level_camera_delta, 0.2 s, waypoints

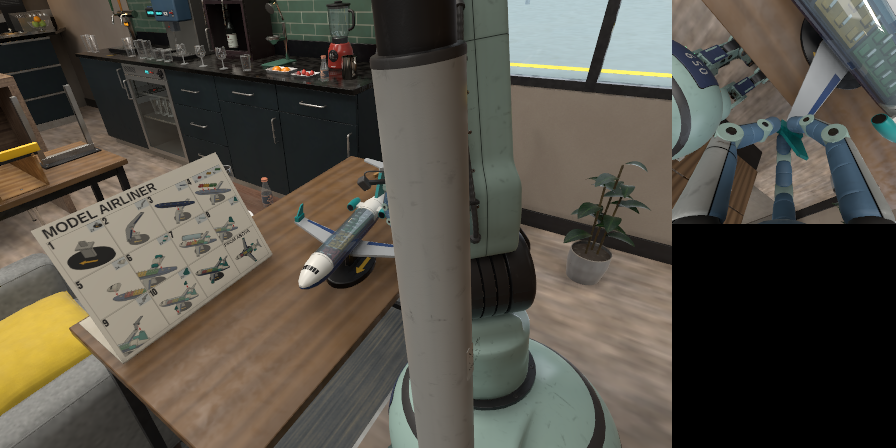R 117 475 708, -5 100 -8, 28 9 95, 10, tips 0 -13 146, 11 6 146, -12 7 146. Base. Camera 631, -3 54 84, 100 5 0

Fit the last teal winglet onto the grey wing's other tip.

R554544521501524499490t500507496i490496495m511496494 B500499500
